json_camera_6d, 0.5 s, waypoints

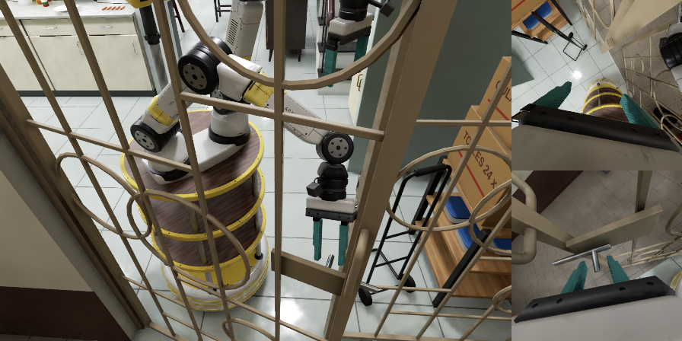R 176 206 761, -2 99 10, -87 -6 49, 46. L 235 -258 853, 4 75 66, -76 45 -47, 110. Camera 1674, -4 -75 -66
{"right": {"position": [0.176, 0.206, 0.761], "rotation": [-0.493, 0.083, -0.866, -0.870, -0.065, 0.489], "gripper": 0.046}, "left": {"position": [0.235, -0.258, 0.853], "rotation": [0.647, 0.486, -0.587, -0.761, 0.452, -0.465], "gripper": 0.110}}

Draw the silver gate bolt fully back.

{"right": {"position": [0.176, 0.233, 0.764], "rotation": [-0.492, 0.084, -0.866, -0.870, -0.065, 0.488], "gripper": 0.032}, "left": {"position": [0.235, -0.259, 0.853], "rotation": [0.647, 0.485, -0.588, -0.761, 0.452, -0.465], "gripper": 0.110}}
